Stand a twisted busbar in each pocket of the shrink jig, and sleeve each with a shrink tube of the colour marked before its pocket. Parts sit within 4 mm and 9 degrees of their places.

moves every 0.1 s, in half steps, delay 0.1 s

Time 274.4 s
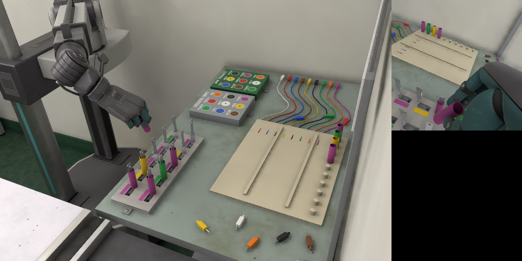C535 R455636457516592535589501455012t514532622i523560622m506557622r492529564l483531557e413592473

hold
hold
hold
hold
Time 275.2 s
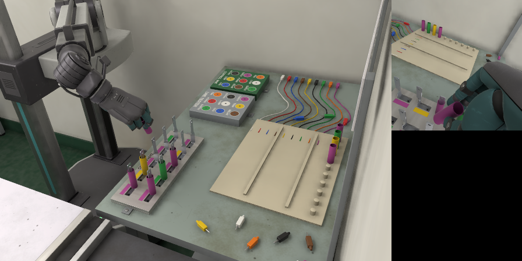C535 R454639457517592536589501455012t514532622i523560622m506557622r492529564l483531557e412595472

R503514500501500498500
R500508500
hold
R503502500
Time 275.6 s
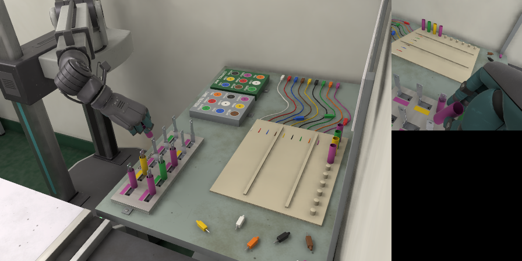C535 R454641457518591537589501455012t514532622i523560622m506557622r492529564l483531557e412597472

hold
hold
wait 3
R504500501
hold
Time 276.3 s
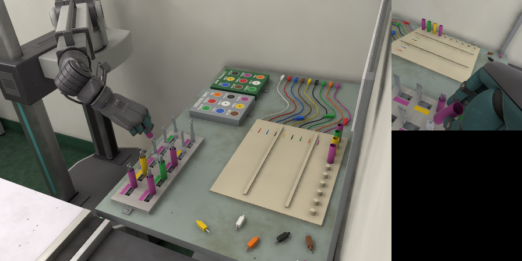C535 R454641457518591537589501455012t514532622i523560622m506557622r492529564l483531557e412597472

hold
hold
R502510504
R505520506502498501500
R505520506
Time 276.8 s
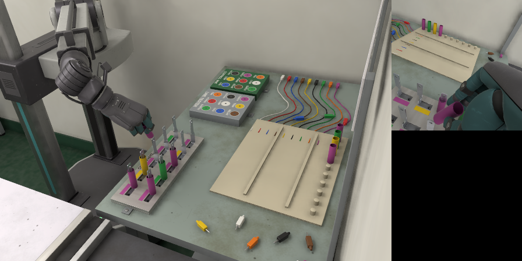C535 R454643458517591537590501455012t514532622i523560622m506557622r492529564l483531557e413599473

R503514502
R504508505
R507504508
R507502510499500502500
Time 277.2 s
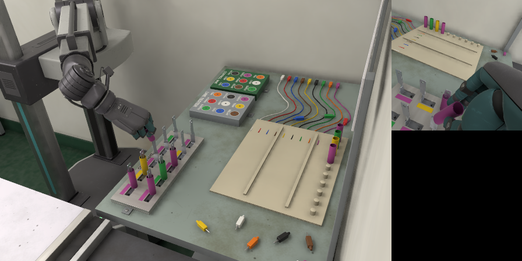C535 R455645459517591537590501456012t514532622i523560622m506557622r492529564l483531557e413600474

R507500510495500504500
R509498514484500508500
R510498517473500512500
R510500517469500514500
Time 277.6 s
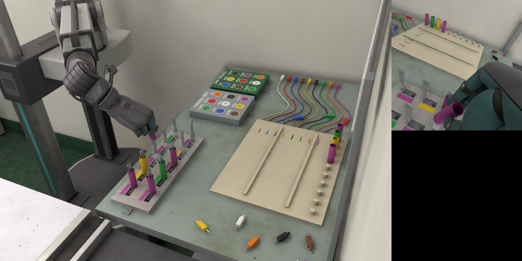C535 R456645462512596527590501456012t514532622i523560622m506557622r492529564l483531557e416598482

R509502514472500514500
R507502508483500510500
hold
hold
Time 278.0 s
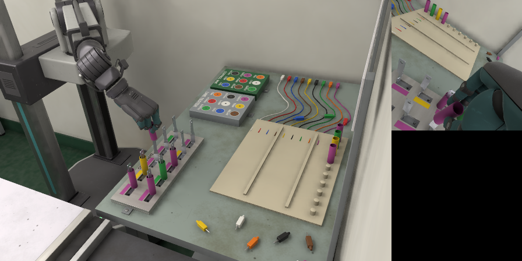C535 R457646464505599513590502456012t514532622i523560622m506557622r492529564l483531557e419597489

hold
hold
R503510502493500502500
R504520505486500505500
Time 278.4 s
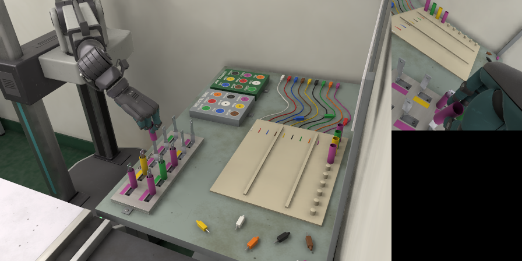C535 R457647464504599510590501456012t514532622i523560622m506557622r492529564l483531557e419597490

R504530505485500506500
R505538504488500506500
R504546501492500504500
R501548498
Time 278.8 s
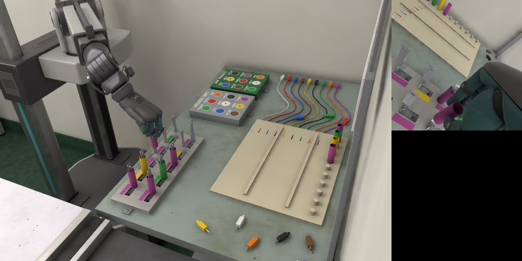C535 R458655465501600503590501456012t514532622i523560622m506557622r492529564l483531557e421604495

R501546498
R501542498
R500532500
R500520500
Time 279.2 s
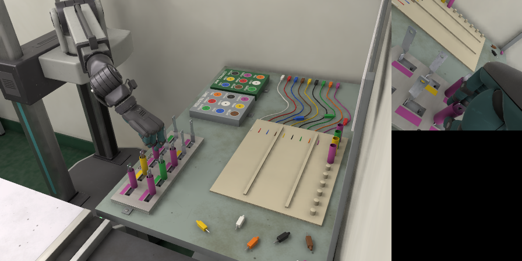C535 R457664464501600502590500455012t514532622i523560622m506557622r492529564l483531557e421611495

hold
R503502500
hold
hold
Rt502506498i500497499m500499500r500500499
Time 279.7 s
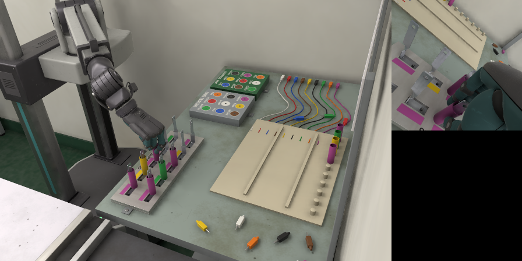C535 R457665464501600502590501455012t514532622i523560622m506557622r492529564l483531557e421612495

R501502498t501502500i500499500m500499500r500500499
Rt500499500i500501500m500501500r499500500l499500500
R501498498r499500500l499500500
R501492498t500499500i500501500m500501500r500500499l501500500
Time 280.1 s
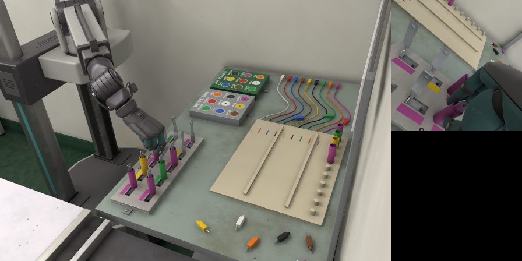C535 R457665464501600502590501455014t515530622i524561623m506558622r491529564l482531556e421612495

R502484501i500501500m500502500r501500500l501500500
R502464501t500497500i500503501m500503500
R507444500t500494499i500507500m500509500r500500503l500500502
R526440502t500493499i500508500m500510500l500500508
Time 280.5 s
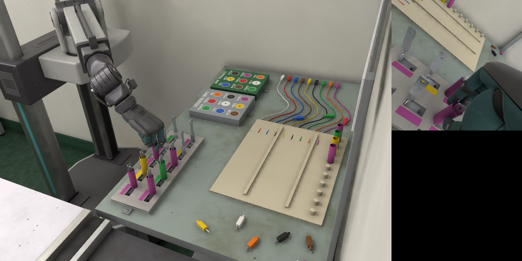C535 R458659464501600502590501455019t514529622i524563623m506561622r492529565l483531556e421605495

R549448505t500496500i500506500r499501509l500501510
R576468510m500504500l500500505
R596486512l500500505
R606496512500502500500t501501500r500501503l500500505
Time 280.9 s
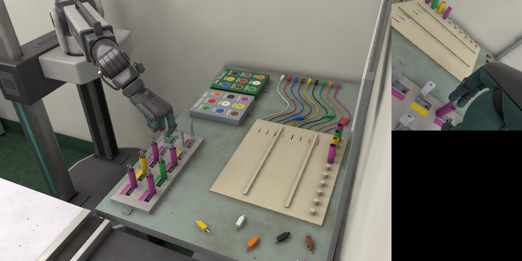C535 R470649466500600502590501456032t514523622i524570623m506570622r492530573l482531565e434599496

R608498514m500501501r500501503
R608498514498500499500
R608500514r500501502l500501502
R608500514498500499500
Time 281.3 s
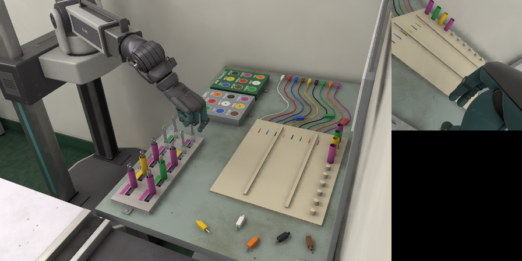C535 R493649469500600502589501455032t515524622i524571623m506571623r492531577l482531569e454599497

R608500514
R608498514
R608498514498500499500
R608498514
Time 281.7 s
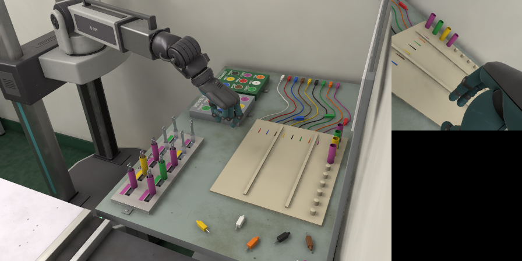C535 R520649473499600501589501455032t515524622i524571623m506572623r492531578l482532570e475598498

R608500514
R608502514
R608506514498502499500
R606508512
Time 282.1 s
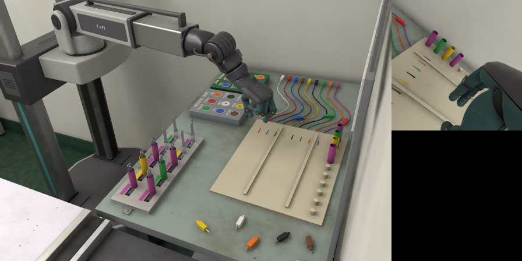C535 R541649476499600501589501455032t515524622i524571623m506572623r492531578l482532570e497599500

R605512514
R603514513
R599514512
R583512510
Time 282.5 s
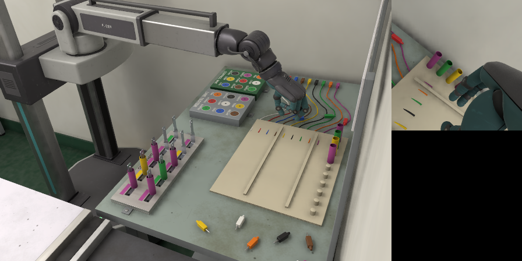C535 R564652479499600501589501454032t515524622i524571623m506572623r492531578l482532570e519601501

R564508508
R544504505
R525502504
R510502500
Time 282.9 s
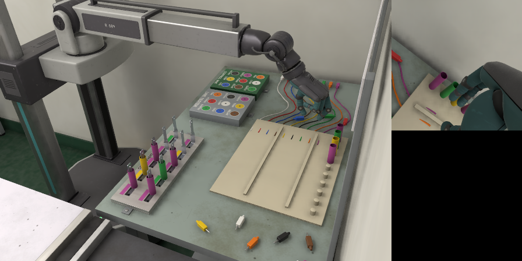C535 R577654481499600500589501454032t515524622i524571623m506572623r492531578l482532570e529602502

R503500500
hold
hold
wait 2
R497500498
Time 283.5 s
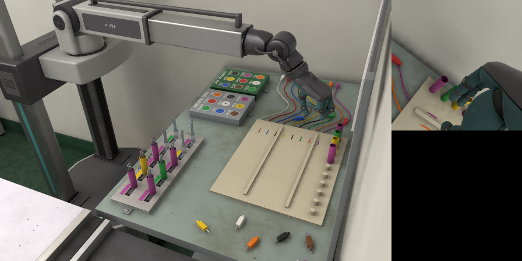C535 R577654481500600500589500454032t515524622i524571623m506572623r492531578l482532570e529602502

hold
hold
hold
B504498500
B515491500
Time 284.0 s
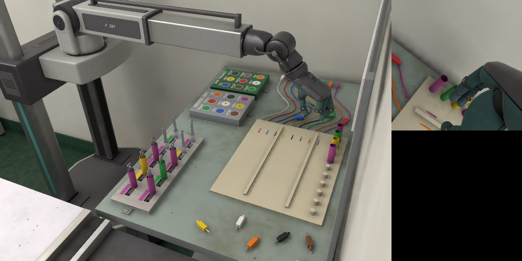C535 R577654481500600500589500454032t515524622i524571623m506572623r492531578l482532570e529602502

B528483500
B536479500
B537478500
B530482500
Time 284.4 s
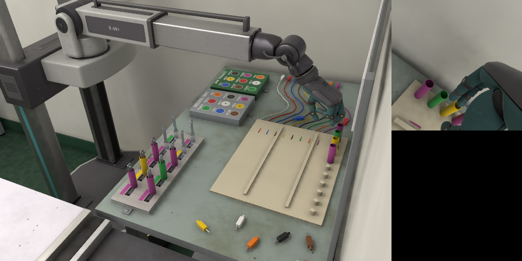C535 R585654468500600501589501454032t515524622i524571623m506572623r492531578l482532570e538603488

B517490500
hold
hold
R499496502
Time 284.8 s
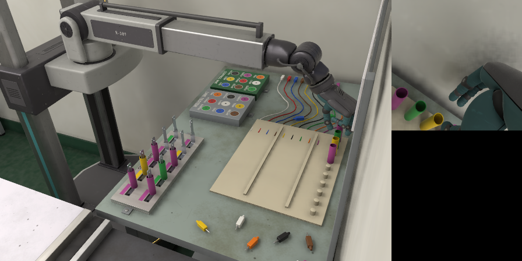C535 R588653463500600500589500454032t515524622i524571623m506572623r492531578l482532570e540602484

hold
hold
hold
hold
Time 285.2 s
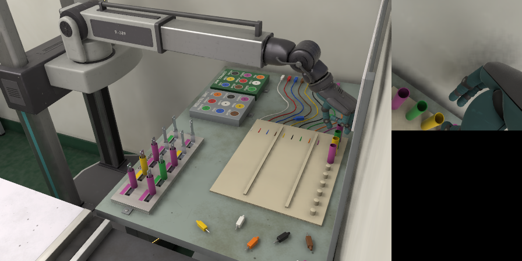C535 R589654462500600500589500454032t515524622i524571623m506572623r492531578l482532570e541602483

R500520500
R500540500
R500548500
R500548500
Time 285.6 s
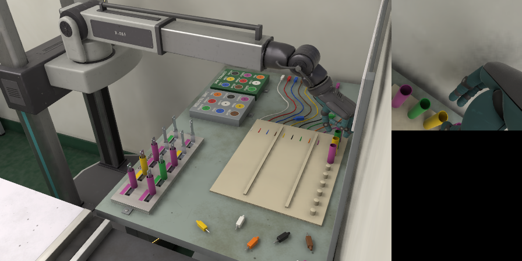C535 R589659462500600500589500454032t515524622i524571623m506572623r492531578l482532570e541608484

R500540500
R498528499
R498514499
hold
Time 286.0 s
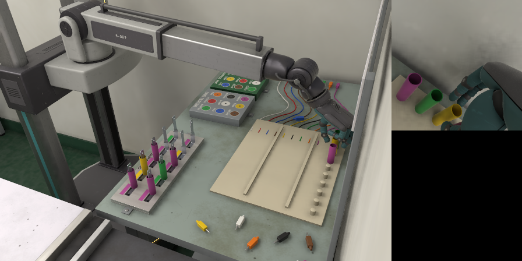C535 R589667462500600500589501454032t515524622i524571623m506572623r492531578l482532570e541614483

hold
Rt500501500i500497500m500497500
Rt500505500i500493500m500494500
Rm500494500
Rt500504500i500493499m500494499
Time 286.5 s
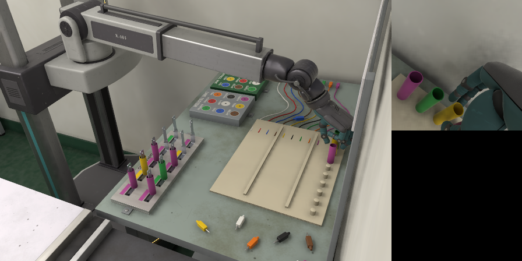C535 R589667463500600500589500454025t515527622i524566623m506567623r492531578l482532570e541614484

Rt500504500i500494499m500494500
Ri500495499m500495500
Rt500504500m500495500
Rt500499500i500503501m500494500
